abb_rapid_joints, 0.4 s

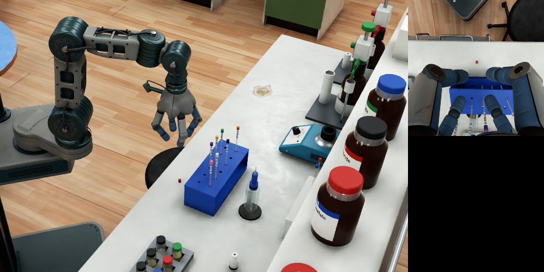R joints 49 -26 -2 104 5 77 -29, 457 -260 191, 0 -2 -100, 100 1 0, 45, tips 0 -30 157, 35 0 157, 0 35 157, -38 0 158. Torso joints 581. Camera 100 -1512 1253, 26 73 -63, 95 -30 4
MoveAbsJ [48.8,-26.0,-1.7,103.7,5.4,77.5,-28.8], vmax, fine, tool0;
g_MoveTo 45.4;
Set_thumb [0.0,-29.7,157.2];
Set_index [35.5,0.0,157.3];
Set_middle [0.0,34.7,157.3];
Set_ring [-38.4,0.0,157.6];
Set_torso [580.7];

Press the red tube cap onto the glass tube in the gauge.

MoveAbsJ [49.5,-25.0,3.8,115.0,0.3,61.2,-24.8], vmax, fine, tool0;
g_MoveTo 22.4;
Set_thumb [0.0,-19.2,157.3];
Set_index [23.6,0.0,157.6];
Set_middle [0.0,22.8,157.6];
Set_ring [-19.4,0.0,157.8];
